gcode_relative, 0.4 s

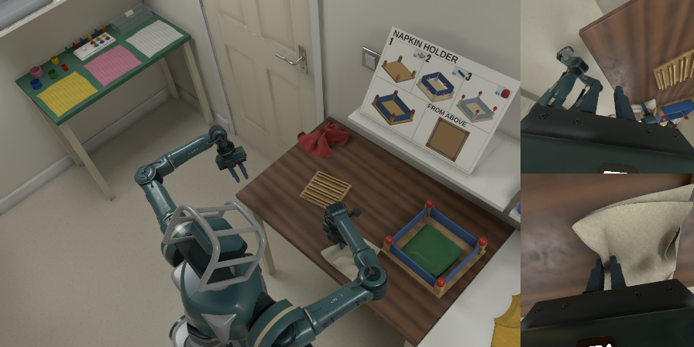R 487 -56 774, 0 -6 -100, 5 -100 6, 12. L 400 375 901, 0 -42 -91, 80 -55 25, 26. Base. Camera -168 -657 2369, 33 53 -78, 73 -67 -14

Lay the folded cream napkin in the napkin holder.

T1 G91 G1 X0.5 Y-4.6 Z0.4 A0.0 B0.0 C0.0 S6.8
